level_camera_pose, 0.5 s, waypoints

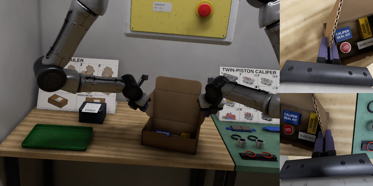R 312 492 1207, -5 83 56, 99 -4 14, 2. L 49 514 1282, 41 73 55, 77 5 -64, 2. Base. Camera 664, 2 33 94, 100 -6 0
R578623552495583556599496514002 L512628570541573555577505436002 B500500500

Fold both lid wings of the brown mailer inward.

R571624551514579560598500478004 L518630566522568570595501469003
